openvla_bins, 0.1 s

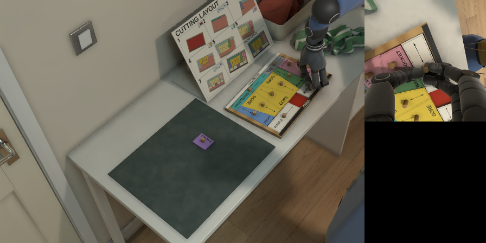R 481 -142 1776, 12 65 75, 38 67 -64, 1, tips 0 -14 159, 15 14 160, -15 6 158. Camera 1313, -9 -65 -76

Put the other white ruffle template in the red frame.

128 128 128 128 128 128 9 128 127 128 128 130 128 128 129 128
